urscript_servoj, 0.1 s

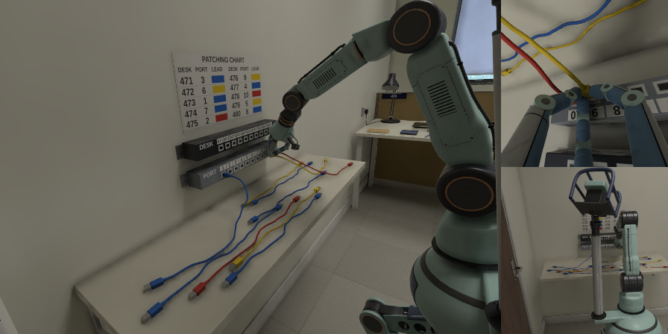R joints 6 6 104 -18 27 -27, 556 -94 132, 51 -21 -83, 73 62 29, 8, tips 0 -12 148, 17 6 144, -6 1 147. Torso joints 125. Base. Camera 43 728 413, 57 -75 -33, -80 -59 -6
servoj([0.0998, 0.1112, 1.8168, -0.3175, 0.4637, -0.4742])
rq_move(241)
set_thumb([0.000, -0.012, 0.148])
set_index([0.017, 0.006, 0.144])
set_middle([-0.006, 0.001, 0.147])
set_torso([0.125])
set_base([0.000, 0.000, 0.0000])

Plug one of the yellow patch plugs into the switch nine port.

servoj([0.0988, 0.1184, 1.8111, -0.3180, 0.4605, -0.4723])
rq_move(255)
set_thumb([0.000, 0.004, 0.139])
set_index([0.001, -0.001, 0.135])
set_middle([-0.004, 0.009, 0.147])
set_base([0.000, 0.000, 0.0002])
